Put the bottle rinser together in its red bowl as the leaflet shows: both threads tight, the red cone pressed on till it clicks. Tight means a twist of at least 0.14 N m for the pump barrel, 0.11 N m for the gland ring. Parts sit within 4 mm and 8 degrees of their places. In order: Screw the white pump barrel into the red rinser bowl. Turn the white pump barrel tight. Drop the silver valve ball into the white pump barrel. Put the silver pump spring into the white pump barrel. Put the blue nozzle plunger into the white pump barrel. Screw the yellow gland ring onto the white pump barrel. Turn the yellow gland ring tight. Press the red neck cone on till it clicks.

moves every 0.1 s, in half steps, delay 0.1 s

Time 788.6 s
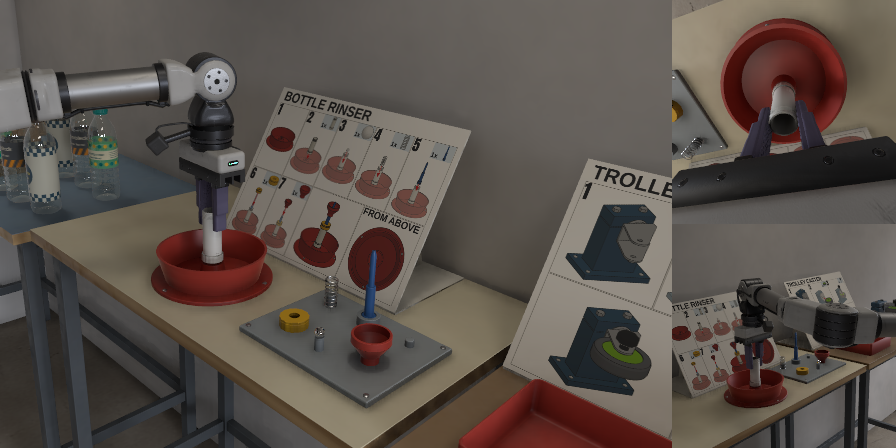C522 R458603494500600501433499574034e381552447

hold
hold
R500500500500494500500
R500500500500468500500
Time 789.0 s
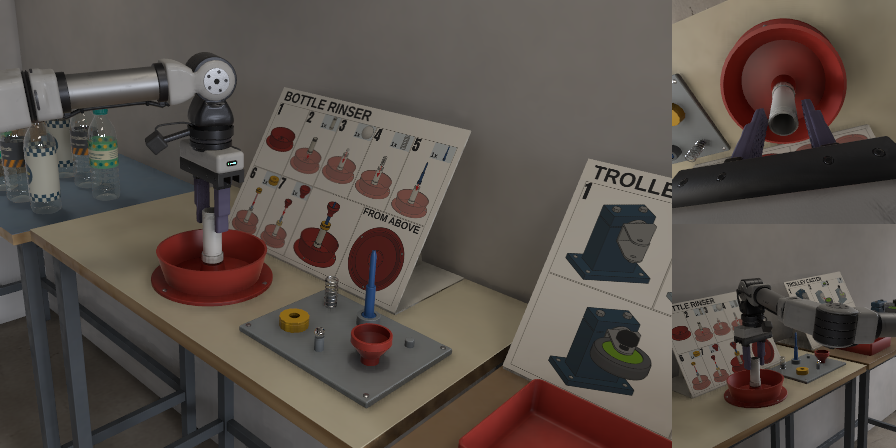C522 R458603494500600501433499574042e381552447

R500500500500438500500
R500500500500410500500
R500500500500394500500
R500500500500386500500
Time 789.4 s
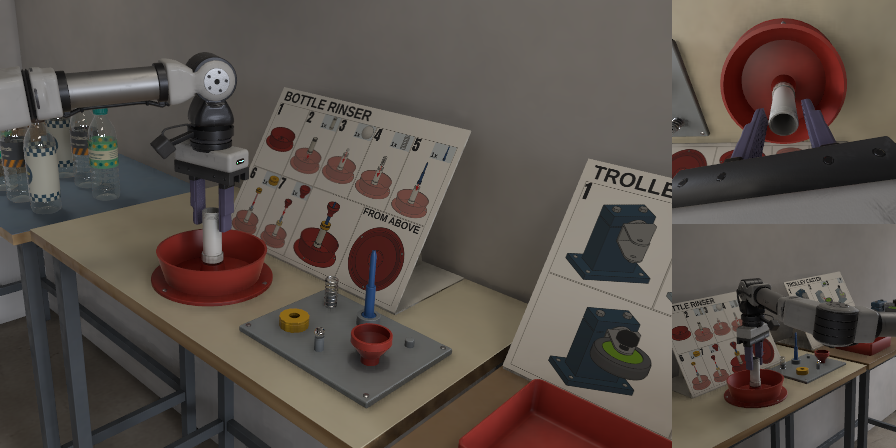C522 R458603494500600501403500526042e381551446

R500498500500386498500e496498498
R500500500500386498500
R498500500500384500500
R500500500500384500500
